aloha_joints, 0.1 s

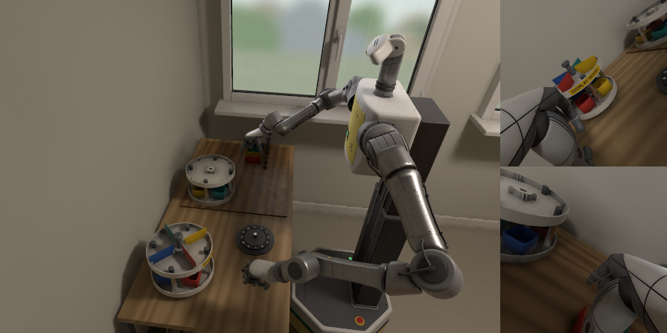R joints 10 61 -41 112 21 -49 63, 554 -369 100, 2 11 -99, 100 -5 1, 73, tips 9 -10 133, 16 111 135, 6 47 80, -11 44 71. L joints -26 73 -14 120 26 -19 36, 440 476 148, 20 -5 -98, -94 27 -21, 12, tips 16 -31 122, 18 -72 124, 7 -47 80, -11 -43 71. Torso joints 811. Base. Camera 394 1145 1129, 9 -80 -59, -99 -12 2
[-0.459, 1.274, -0.239, 2.092, 0.456, -0.331, 0.624, 0.12, 0.016, -0.031, 0.122, 0.018, -0.072, 0.124, 0.007, -0.047, 0.080, -0.011, -0.043, 0.071, 0.174, 1.073, -0.721, 1.959, 0.369, -0.847, 1.099, 0.70, 0.009, -0.010, 0.133, 0.016, 0.111, 0.135, 0.006, 0.047, 0.080, -0.011, 0.044, 0.071, 0.811, 0.000, 0.000, 0.000]

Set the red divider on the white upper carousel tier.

[-0.457, 1.274, -0.241, 2.092, 0.456, -0.332, 0.624, 0.11, 0.016, -0.030, 0.122, 0.018, -0.072, 0.124, 0.006, -0.048, 0.080, -0.011, -0.043, 0.071, 0.115, 1.077, -0.700, 1.917, 0.347, -0.765, 1.092, 0.70, 0.009, -0.010, 0.133, 0.016, 0.112, 0.135, 0.007, 0.047, 0.080, -0.011, 0.044, 0.071, 0.811, 0.000, 0.000, 0.000]
